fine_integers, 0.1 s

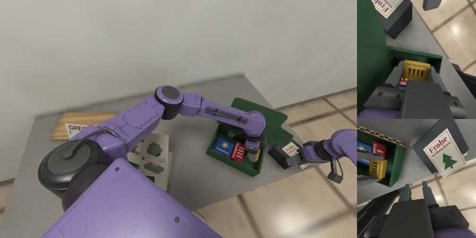R 559 -238 148, -1 14 -99, 58 -80 -12, 32. L 536 -97 100, 4 -40 -92, -99 -10 0, 64. Base. Head 35 54. Camera 110 40 749, 48 33 -81, 57 -82 0
55942,-23803,14755,-28564,-9193,-484,3193,53573,-9695,9970,21002,-18967,4344,6371,0,0,0,6061,9492

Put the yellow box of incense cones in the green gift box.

55940,-23711,14805,-28567,-9194,-479,3246,53754,-10007,5132,20936,-18969,4458,6192,-1,0,0,6038,9492
